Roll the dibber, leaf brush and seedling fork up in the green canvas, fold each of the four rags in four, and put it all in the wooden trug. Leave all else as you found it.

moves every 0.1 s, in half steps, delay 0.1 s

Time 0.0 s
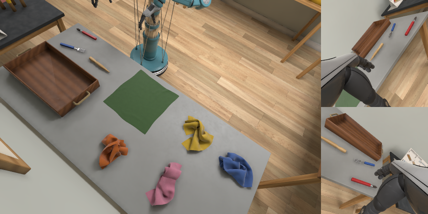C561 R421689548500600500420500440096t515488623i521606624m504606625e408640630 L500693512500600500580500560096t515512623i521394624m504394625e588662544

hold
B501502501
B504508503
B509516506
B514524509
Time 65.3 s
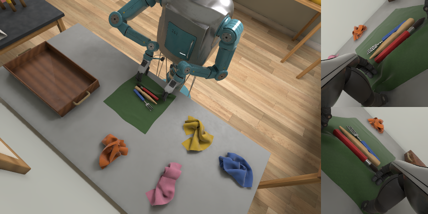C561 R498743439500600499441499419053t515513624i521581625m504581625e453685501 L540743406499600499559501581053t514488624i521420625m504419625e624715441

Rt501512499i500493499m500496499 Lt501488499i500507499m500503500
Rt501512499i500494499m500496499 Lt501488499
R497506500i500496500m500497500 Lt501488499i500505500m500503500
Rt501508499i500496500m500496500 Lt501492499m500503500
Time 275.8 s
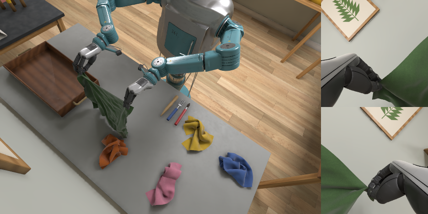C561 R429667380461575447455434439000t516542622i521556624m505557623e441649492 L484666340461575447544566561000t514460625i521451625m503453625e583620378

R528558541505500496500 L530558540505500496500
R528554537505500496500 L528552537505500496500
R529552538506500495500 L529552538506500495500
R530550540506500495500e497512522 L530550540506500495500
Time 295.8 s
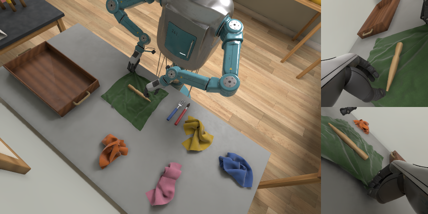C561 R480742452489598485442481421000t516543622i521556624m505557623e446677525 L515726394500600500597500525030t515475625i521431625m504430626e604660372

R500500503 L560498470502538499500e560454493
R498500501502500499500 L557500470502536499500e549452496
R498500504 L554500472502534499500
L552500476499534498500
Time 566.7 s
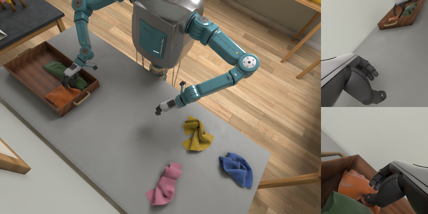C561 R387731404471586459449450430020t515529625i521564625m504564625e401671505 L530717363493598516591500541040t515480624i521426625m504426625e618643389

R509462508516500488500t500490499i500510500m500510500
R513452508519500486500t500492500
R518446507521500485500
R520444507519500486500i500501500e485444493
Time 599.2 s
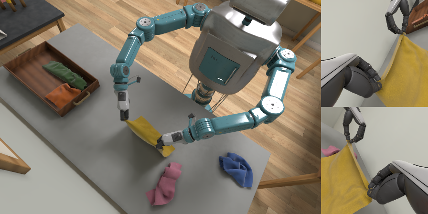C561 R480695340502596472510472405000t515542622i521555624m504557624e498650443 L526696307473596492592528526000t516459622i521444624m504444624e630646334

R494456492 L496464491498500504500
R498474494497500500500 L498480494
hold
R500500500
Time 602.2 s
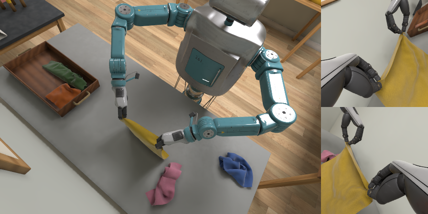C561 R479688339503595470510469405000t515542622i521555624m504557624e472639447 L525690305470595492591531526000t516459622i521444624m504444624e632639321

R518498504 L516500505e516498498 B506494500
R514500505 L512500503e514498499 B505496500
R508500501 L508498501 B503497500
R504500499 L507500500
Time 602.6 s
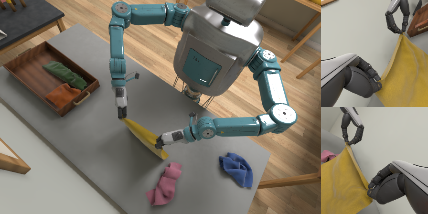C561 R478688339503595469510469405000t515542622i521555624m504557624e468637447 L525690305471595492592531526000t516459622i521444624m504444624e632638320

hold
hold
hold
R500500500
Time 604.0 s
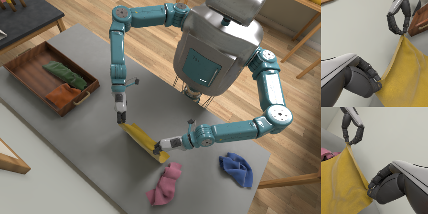C561 R478693334502594467507467406000t515542622i521555624m504557624e469640443 L522695299468594492591533523000t516459622i521444624m504444624e629640320

R488534474494506499500 L482530466499504506500
R485536474494506499500 L479530465498506504500
R481538474493506500500 L477534465496506505500
R476540471494504502500 L471538464498504507500
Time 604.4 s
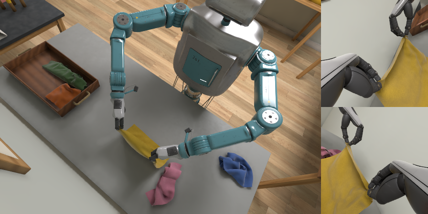C561 R475701329502593463503463407000t515542622i521555624m504557624e471645438 L519700292464593493591536520000t516459622i521444624m504444624e624648321

R472542469494502502500 L469542461498502507500
R470542470493502500500 L470544463498504507500
R474542475493504500500 L471544467496504505500
R481540484 L479542478498502504500
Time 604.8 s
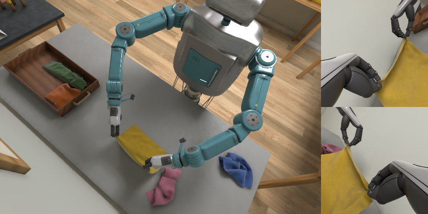C561 R470709322501591459501459409000t515542622i521555624m504557624e474654432 L512709284460591493590541517000t516459622i521444624m504444624e613662327

R492534493498502501500 L491536492t500494498
R510528510506502501500 L510528507498500494500
R527522523511502502500e487448500 L525522524499500488500
R532520533513500500500e484436499 L533522535501500484500
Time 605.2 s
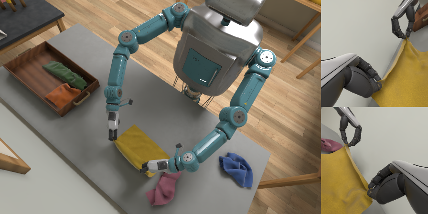C561 R469716321500591459500459409000t515542622i521555624m504557624e477661430 L510716283459591493590541515000t516459622i521444624m504444624e604666333

R533522538514500499500e487468510 L534524539502500486500
R529524536513500498500 L529522533502500489500
R526524528512502499500 L526522528503500490500e530482483
R524522522510500500500 L523522525503500490500
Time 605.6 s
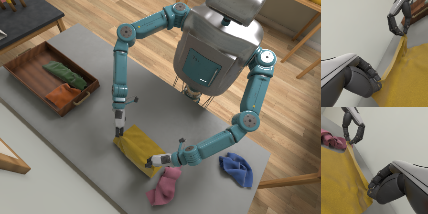C561 R475721328499595468500468405000t515542622i521555624m504557624e475654432 L517721290468595494593532516000t516459622i521444624m504444624e616665327

R521520522509500498500 L521522522503500490500
R517518520509500498500 L517520520501500492500
R515518516507500500500 L513516518502500493500
R509510508 L508510511
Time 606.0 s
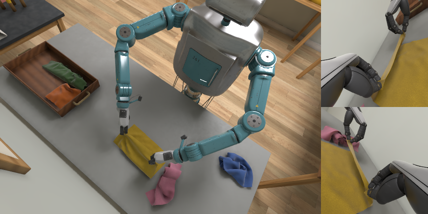C561 R480725333500597474499474403000t515542622i521555624m504557624e474657435 L521726295474596495595526517000t516459622i521444624m504444624e619662325

R505504504 L504504502500502497500
hold
L500500500
hold
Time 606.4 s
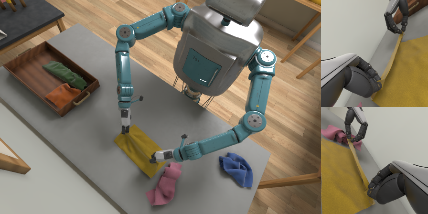C561 R481727334500597476500476403000t515542622i521555624m504557624e474658436 L523727296476597496596524516000t516459622i521444624m504444624e620661325

hold
hold
R506506501506500501500 L507506502500498497500
R514514502510500500500 L516512505501498492500
R521520505513498500500 L522518506503498488500
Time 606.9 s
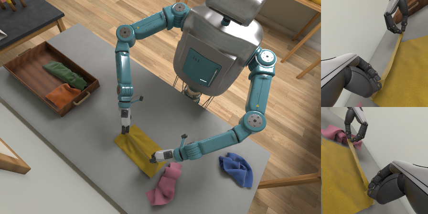C561 R481727335500597477500477403000t515542622i521555624m504557624e474658435 L523727297477597496596523516000t516459622i521444624m504444624e620661325

R523522508514498499500 L524522509504498485500
R523524511517498500500 L524526515502498483500
R522526513518498501500 L522524516502498483500i500505498
R521526515520500500500 L519526518503500480500t501493498
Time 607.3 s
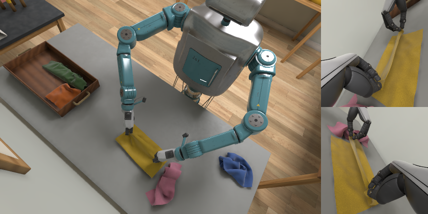C561 R486732336500599487501487401000t515542622i521555624m504557624e475658432 L528732299487599498597513518000t516459622i521444624m504444624e620659324

R519524516519500498500 L517526520503500480500
R515522514517500500500 L513522518502500483500e484490502
R512518513513500500500e506494485 L511518514502500486500i499506498m500502500e487490502
R507510510508500501500 L506510508
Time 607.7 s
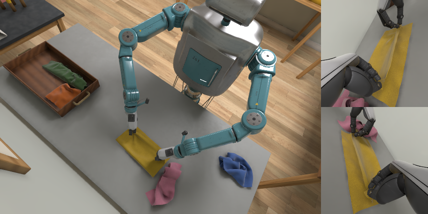C561 R490737340500600500501500400000t515542622i521555624m504557624e477658428 L532737303500600500598500519000t516458622i521443624m504444624e618657324

hold
hold
Li500507498m500502499
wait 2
R501506502 L504506502t500492497
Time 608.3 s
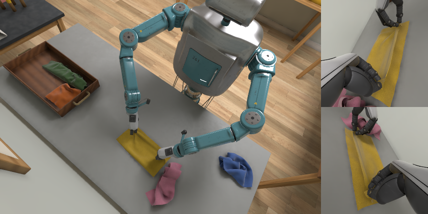C561 R491738341500600504501504400000t515542622i521555624m504557624e478657427 L533738304503600500598497519000t516459623i521444625m504444624e617657324

R502514503 L505512504502500499500
R504518505499500498500 L505516506
R504516505 L504516505
hold
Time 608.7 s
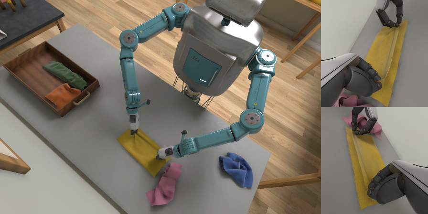C561 R491741342500600503501503400000t516542622i521555624m504557624e478658427 L534741305503600501598496519000t516458623i521444625m504444624e617658325

hold
L500500500
hold
hold
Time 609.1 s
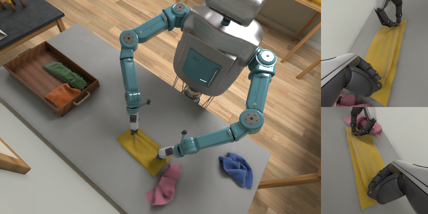C561 R491741342500600503501503400000t516541622i521555624m504557624e478658427 L534742305503600501598496519000t516458623i521444625m504444624e617658325

hold
R501504504t501506498i500496498m500498499 L502500499t500494498i499505498m500501500
Rt500497500i500503500m500504500 L504500499t500503500i500498499m500495500
R500506507t499487502i500511501m500510501 Lt499514502i500490501m500489501
R499506508t499483502i500513501m500511501 L506500501t499517502i500487501m500487501
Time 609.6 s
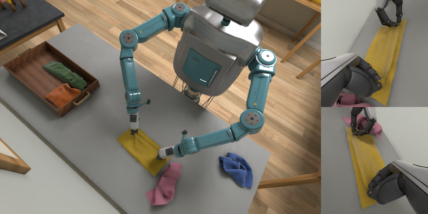C561 R492741342500600503501503400003t516541622i521557624m504559624e478658428 L535741305503600501598496519002t516459623i521443624m504442624e617658325

R500502507t499484502i500511501 L506498501
R502498506t500492500 L507498502
R502500506t500497500 L507500502
R499500506501500502500 L506500501
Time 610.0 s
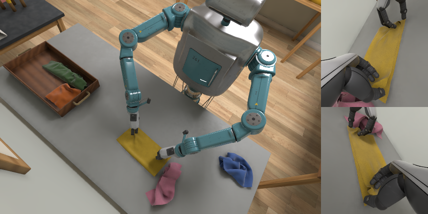C561 R492742344500600503501503400030t515524624i521569625m504569625e477659429 L536741305504600501598496519029t515475625i521431626m504431625e619658324

R499500506 L503500500498500501500
R501500504 L503500500
L503500500
hold
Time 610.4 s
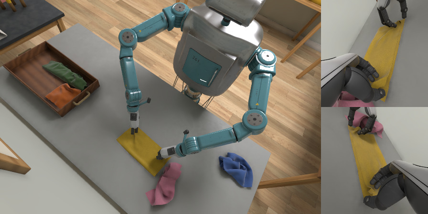C561 R492742345500600504501504400031t515524624i521569625m504569625e477659430 L537741305503600500598497519030t515476625i521430626m504431625e620657324

R500500500
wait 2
R500488500t500498500i500502500m500502500 L501490502t500502500i500498500m500498500
R498476501 L501478502
R500466503 L503468500
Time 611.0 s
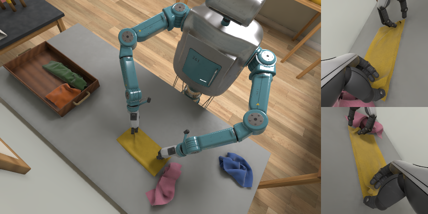C561 R492740345500600504501504400032t515523624i521570625m504570625e477658430 L537740305503600500598497519031t515476625i521430626m504430625e620657324

R500464503 L501464502
R498462501 L501462502502500499500
R501460502500500497500 L503462500e508470494
R501464502 L503466500
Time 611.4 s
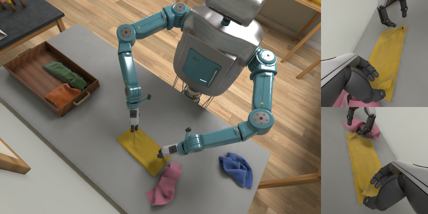C561 R491733346500600504501504400034t515522624i521571625m504571625e475654432 L537733305503600501598497519034t515477625i521429626m504429625e622652322

R498470501 L501472502
R500484500 L500484500
L500494500
hold
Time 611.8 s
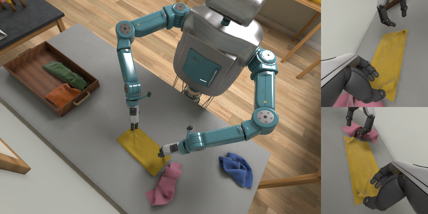C561 R492728346501600504501504400034t515522624i521571625m504571625e473651433 L538728306503600501598496519034t515477625i521429626m504429625e624648321

hold
R500500500500494500500t500497500i500503500m500503500 L508478504
R499500498498488501500t500496500i500504500m500504500e500492497 L516454508498496501500
R498498497498482501500 L524436512498494504500
R499496496498478501500 L532434516498494504500
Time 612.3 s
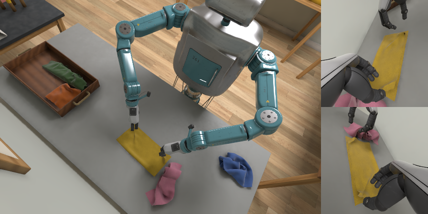C561 R491728346500600503505503400038t515520624i521574625m504573625e473650433 L539723306503600500598497520034t515477625i521429626m504429625e626645321

R499496496499476498500 L542436519500494503500
R499498496499474498500 L551438522501494502500e564458500
R496498495497472500500 L559442523501494502500e572460504
R499496496498470501500 L567446527500494500500
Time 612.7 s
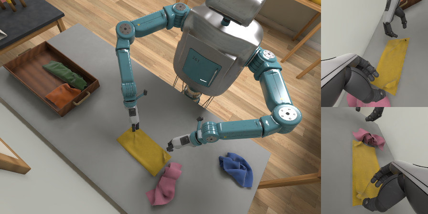C561 R491727345500600502522502402042t515518624i521575625m504575625e474651432 L547710310500600499597500524034t515477625i521428626m504429625e638636320

R499496496498472501500 L574450530502494499500
R499498496497472500500 L579456529502494499500
R496498495497474500500 L580464528502494499500
R498498497500476500500 L577472527502494499500
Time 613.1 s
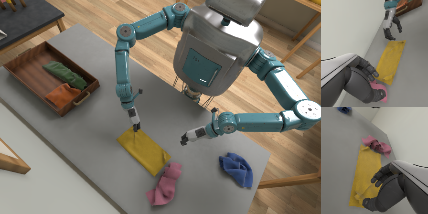C561 R491726344500600501541501409042t515518624i521575625m504575625e475655432 L562699316500600499596501529034t515477625i521428626m504429625e656631322

R499498496500480500500 L572480524
R500498497497484500500 L562488519500498497500
R499498498498490501500 L537494513
R500500500500496500500
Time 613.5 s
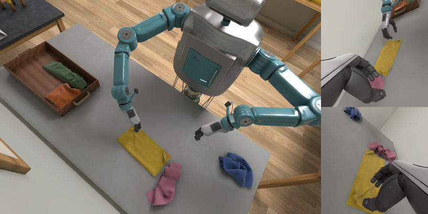C561 R491726343500600500554500416042t515518624i521575625m504575625e476658430 L577694321500600499595500532034t515477625i521428626m504429625e672632328

hold
hold
L502500499
hold
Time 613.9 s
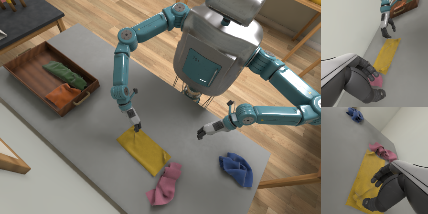C561 R491726343500600500556500417042t515518624i521575625m504575625e477658430 L579694322501600500595500532034t515477625i521428626m504429625e673632329

hold
R497500500
R495500504501502502500 B500500502
R492500509 B500500505
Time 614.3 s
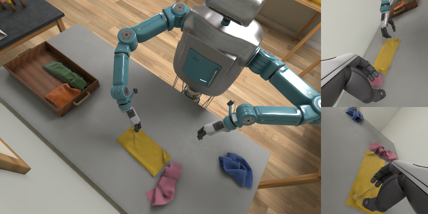C561 R490726343500600500556500417042t515518624i521575625m504575625e477658430 L579694321501600500595499532034t515477625i521428626m504429625e673632329

R488500511500504500500 B500500507
R486500515 B500500509
R484500519500504500500 B500500511
R481500521500506500500e486490522 B500500514
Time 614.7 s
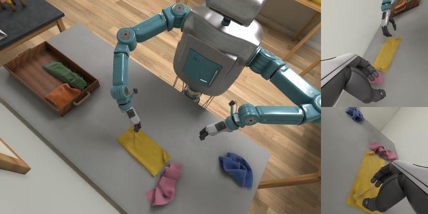C561 R490726343500600500556500417042t515518624i521575625m504575625e476658430 L582694321501600500594499534034t515477625i521428626m504429625e675632330

R477500526500508500500 B500500516
R476500529500508500500 B500500517
R472500530500508500500 B500500518
R471500533500508500500 B500500520
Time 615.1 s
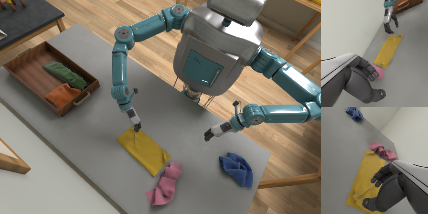C561 R490726343500600500555500417042t515518624i521575625m504575625e473656429 L588694320501600500592499539034t515477625i521428626m504429625e681633334

R470500535500508500500 B500500522
R468500536500510500500 B500500522
R466502538500510500500 B500500523
R467502539502510499500 B500500523
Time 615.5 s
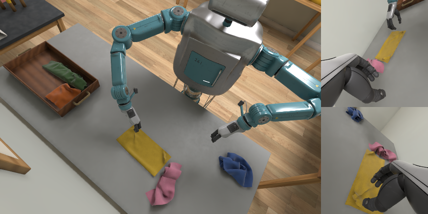C561 R490726343499600499555500417042t515518624i521575625m504575625e470655429 L596694320501600500589500545034t515477625i521428626m504429625e687633340

R466500538502510499500e484488538 B500500523
R465500538500510500500 B500500523
R467500536500510500500 B500500523
R469500537500508500500 B500500523
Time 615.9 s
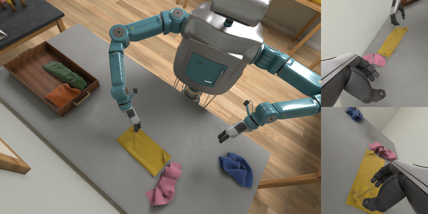C561 R490726343500600500555500417042t515518624i521575625m504575625e467653428 L605694320501600500586500551034t515477625i521428626m504429625e695632346

R470500535500508500500 B500500522
R471500534500508500500 B500500521
R472500533500508500500 B500500519
R473500530500508500500 B500500518
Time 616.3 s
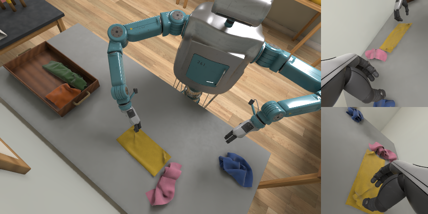C561 R490726343500600500556500417042t515518624i521575625m504575625e465653428 L613694321501600500583500556034t515477625i521428626m504429625e701632353

R476500526500508500500 B500500516
R480500522502506499500 B500500514
R484500520502504499500 B500500512
R487500517500504500500 B500500511
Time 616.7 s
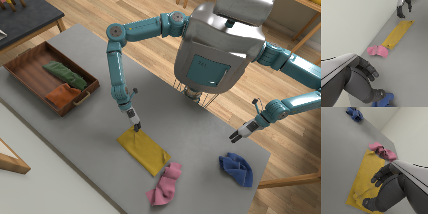C561 R490726343500600500556500417042t515518624i521575625m504575625e464652427 L619694322501600500580500560034t515477625i521428626m504429625e705632358

R487500513500504500500 B500500508
R492500509 B500500506
R494500506
hold
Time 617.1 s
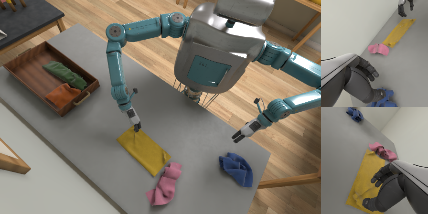C561 R490726343500600500556500417042t515518624i521575625m504575625e464651427 L621694322501600500578499562034t515477625i521428626m504429625e707632361

hold
hold
hold
E488500
E463500
